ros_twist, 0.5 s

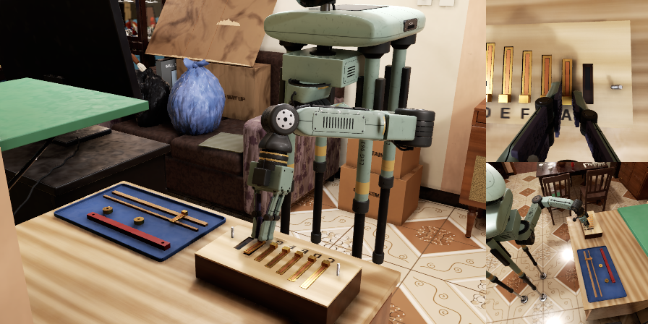R 721 160 91, 38 7 -92, 1 -100 -7, 13. Base. Camera 1513 684 612, -76 -55 -35, -59 81 0

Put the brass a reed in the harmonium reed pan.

twist: {linear: {x: 0.004, y: 0.003, z: -0.006}, angular: {x: -0.14, y: 0.10, z: 0.00}}
gripper: {position: 0.000}
cmd_vel: {linear: {x: 0.000, y: 0.000}, angular: {z: 0.000}}
